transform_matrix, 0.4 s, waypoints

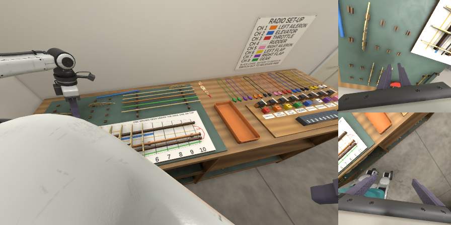R 297 -225 269, 0 0 -100, 0 -100 0, 128. L 173 622 81, -33 8 -94, -27 -96 1, 22. Base. Head 34 49. Camera 135 44 502, 55 37 -75, 56 -83 0
right matrix: 1.000 0.000 -0.001 0.297 0.000 -1.000 0.002 -0.225 -0.001 -0.002 -1.000 0.269; gripper: 0.128
left matrix: 0.903 -0.272 -0.332 0.173 -0.259 -0.962 0.084 0.622 -0.342 0.010 -0.940 0.081; gripper: 0.022
base: 0.000 0.000 0.000
head: 0.598 0.849

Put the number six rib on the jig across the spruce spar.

right matrix: 1.000 0.000 -0.001 0.297 0.000 -1.000 0.001 -0.225 -0.001 -0.001 -1.000 0.269
left matrix: 0.677 -0.692 -0.251 0.128 -0.649 -0.722 0.240 0.772 -0.347 0.000 -0.938 0.066
